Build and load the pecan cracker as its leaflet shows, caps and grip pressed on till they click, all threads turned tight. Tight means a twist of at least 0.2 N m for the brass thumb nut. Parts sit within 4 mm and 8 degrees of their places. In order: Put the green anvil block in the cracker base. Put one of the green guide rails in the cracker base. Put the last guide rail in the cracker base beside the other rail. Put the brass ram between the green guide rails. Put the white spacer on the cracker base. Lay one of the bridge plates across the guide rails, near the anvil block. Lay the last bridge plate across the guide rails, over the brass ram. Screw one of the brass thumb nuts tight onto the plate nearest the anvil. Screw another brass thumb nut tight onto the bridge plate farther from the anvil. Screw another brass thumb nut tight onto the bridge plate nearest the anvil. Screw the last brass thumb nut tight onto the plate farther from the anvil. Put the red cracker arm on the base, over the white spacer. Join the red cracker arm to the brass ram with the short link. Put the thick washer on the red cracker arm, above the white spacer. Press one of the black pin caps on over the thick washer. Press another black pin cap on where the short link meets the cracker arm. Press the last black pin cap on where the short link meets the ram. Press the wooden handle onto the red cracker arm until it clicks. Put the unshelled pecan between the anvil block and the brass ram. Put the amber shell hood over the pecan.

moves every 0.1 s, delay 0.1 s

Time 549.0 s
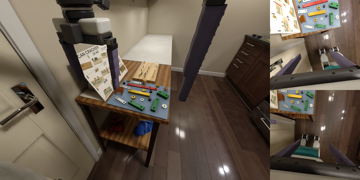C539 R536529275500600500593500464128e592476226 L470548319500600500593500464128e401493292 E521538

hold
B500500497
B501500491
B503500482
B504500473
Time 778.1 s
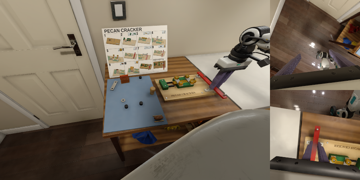C546 R608599351500600500402500482021e626528278 L387566246500600501565500576128e375515174 E471546

R500500500
R500503500
R500506500
R500507500
R500505500
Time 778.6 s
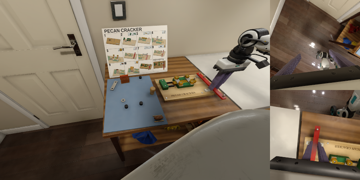C546 R608601351500600500402500482021e626528278 L387566246500600501565500576128e375516174 E471546

R500504500500500500510
R500502500500500500506
hold
hold
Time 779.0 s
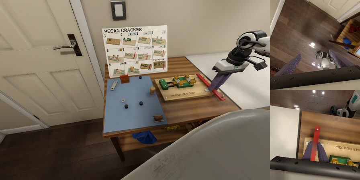C546 R608603351500600500402500482027e626528279 L387566246500600501565500576128e375516174 E471546

R500499500
R500495500
R498489500500501500500
R490483500500502500500
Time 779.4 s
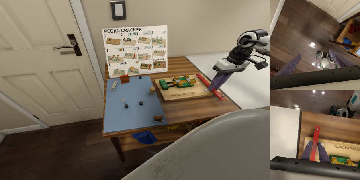C546 R608601351500600500402500482027e626528278 L387566246500600501565500576128e375516174 E471546

R480480502500503500500
R466485503500504500503e496508514
R454492504500504500500
R450496505500504500500
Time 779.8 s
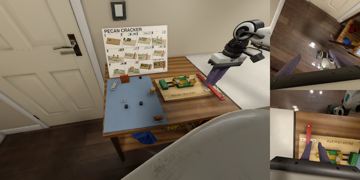C546 R596594352500600501401500487027e625529281 L387566246500600501565500576128e375516174 E471546

R449499505499504500500
R448500505499504500500
R448500505500504500500
R449500504500504501500
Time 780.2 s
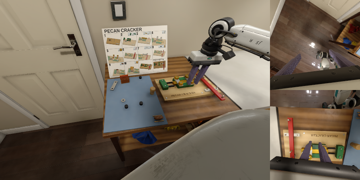C546 R573594354501600500400501494030e619534293 L387566246500600501565500576128e375516174 E471546

R449500504500504501500
R448500505500504500500
R448500505500505500500
R449500505500505500500
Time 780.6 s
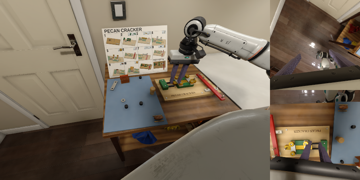C546 R550594356500600500400500500030e609539308 L387566246500600501565500576128e375515174 E471546

R449500505500504501500
R449500505501504501500e464504525
R449500504501504500500
R448500505500504500500
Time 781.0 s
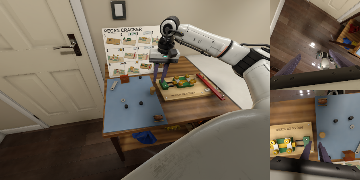C546 R530594361500600500400500508030e596543323 L390566250500600501566500575128e378516177 E471546

R448500505500504501500
R449500505501504501500
R449500505501504500500
R449500504500504500500
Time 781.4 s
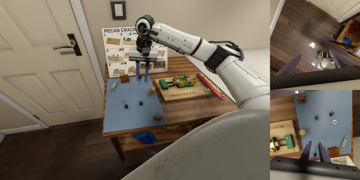C546 R507594363500600500401500514030e576545332 L390566250500600501566500575128e378516177 E471546

R449500505501504501500
R449501505501504501500
R449502505501503500500
R453504505501502500500
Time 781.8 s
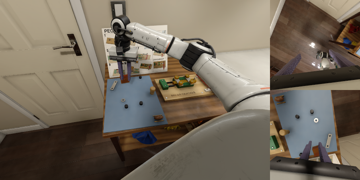C546 R484594365501600499402501520030e553544334 L390566250500600501566500575128e378516177 E471546

R460507504501501501500
R472509503
R484510502
R493509502
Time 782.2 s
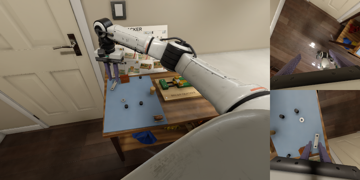C546 R469597367501600500402501522030e535542332 L390566250500600501566500575128e378516177 E471546

R499507501
hold
hold
hold
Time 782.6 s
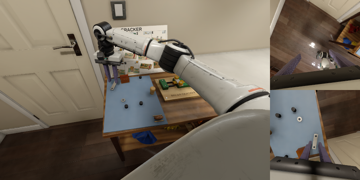C546 R468600367500600500402500522030e533543331 L390566250500600501566500575128e378516177 E471546

R500504500
R500508500
R500515500
R500519500
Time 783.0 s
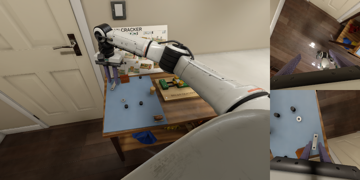C546 R468602367500600500402500522030e534544331 L390566250500600501566500575128e378516177 E471546

R500516500
R500510500
hold
R500501500
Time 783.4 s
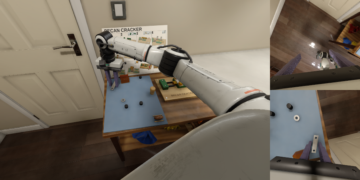C546 R468609367500600500402500522030e534547331 L390566250500600501566500575128e378516177 E471546

R500500500500500500477
hold
hold
hold
hold
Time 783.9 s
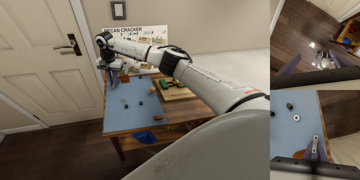C546 R468609367500600500402500522019e534547331 L390566250500600501566500575128e378516177 E471546

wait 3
R500495500500501500500
R500488500500503500500
R502478500500507500500
R506471500500509500500
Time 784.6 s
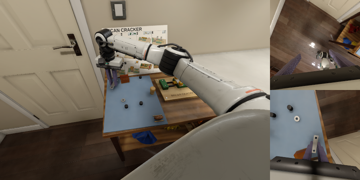C546 R468605367500600500403500525019e534546331 L390566250500600501566500575128e378516177 E471546

R517466501500511500500
R529467501499512500500
R539475503499512500500
R545485503499512499500e542491505
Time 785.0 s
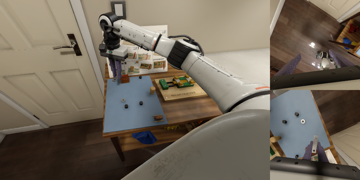C546 R477591367499600501409499541019e541541333 L390566250500600501566499575128e378516177 E471546

R548493502499512499500e547494502
R550497502499513500500e548499499
R550500503499513500500
R550500503499512499500
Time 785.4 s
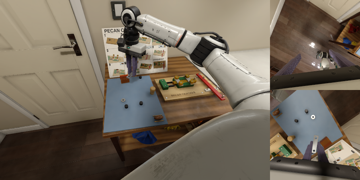C546 R499588368499600500419499559019e561539335 L390566250500600501566499575128e378516177 E471546

R550500503500512499500
R549500503500512500500
R549500502499512500500
R549500502499513499500
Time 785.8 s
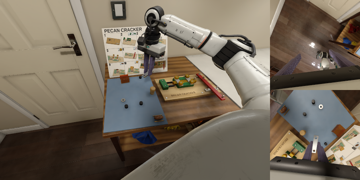C546 R521588370499600500431499573019e580540330 L390566250500600501566499575128e378516177 E471546

R549500503500513499500
R550500503500512500500
R550499503500512500500
R549499503500512500500
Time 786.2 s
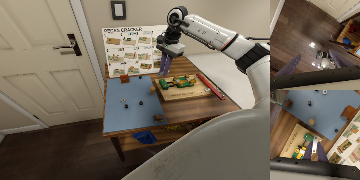C546 R544588371500600500447500585019e596540323 L390566250500600501566499575128e378516177 E471546

R549500503500512499500
R550500503500512499500
R550500503500513500500
R549500503500513500500
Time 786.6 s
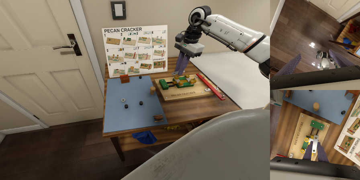C546 R566588372500600500464500593019e608539314 L390566250500600501566499575128e378516177 E471546

R549500503500511499500
R549500503500509499500
R546502502500506500500
R541504502500504500500
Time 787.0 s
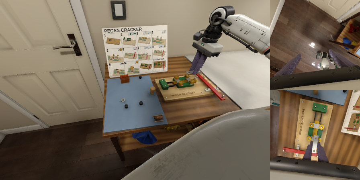C546 R588588373500600500479500598019e615537306 L390566250500600501566499575128e378516177 E471546

R530505502
R519507501
R509508500
R503508500
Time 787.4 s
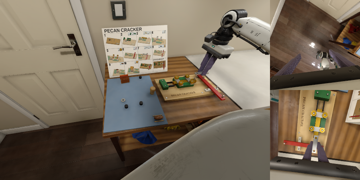C546 R600591374500600500482500598019e618536302 L390566250500600501566500575128e378516177 E471546

R500507501
R500505500
hold
R500501500
